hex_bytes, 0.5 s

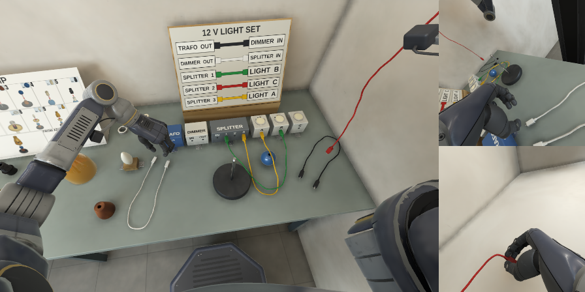R 429 96 359, 54 27 80, 15 -96 22, 6, tips 15 34 124, 23 54 125, 6 57 125, -10 42 56, -22 42 51. L -202 561 351, 0 100 0, -98 0 22, 28, tips 15 -25 125, 24 -68 126, 6 -69 125, -10 -40 66, -21 -39 60. Base. Camera 688, 0 84 55, 100 0 0

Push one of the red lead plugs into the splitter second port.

800800800800800800FFF800800800800800800800800800800800800800800800800800800800800800B3E800800800800800800800800800800800800800800800800800800
